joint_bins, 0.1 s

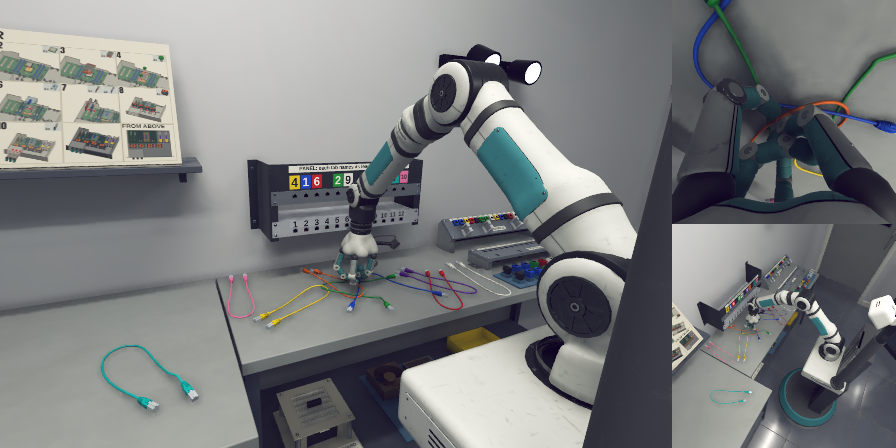R joints 0 42 88 1 47 -103, 675 2 878, 5 1 -100, -20 98 0, 22, tips 0 -19 132, -14 4 115, 11 16 133, -11 15 133, 21 8 90. Torso joints 654. Base. Camera -142 447 1308, 87 -40 -27, -41 -91 2

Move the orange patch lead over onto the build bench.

128 129 128 128 127 128 35 128 128 128 128 128 128 128 128 128 128 128 128 128 128 128 128 128 128 128
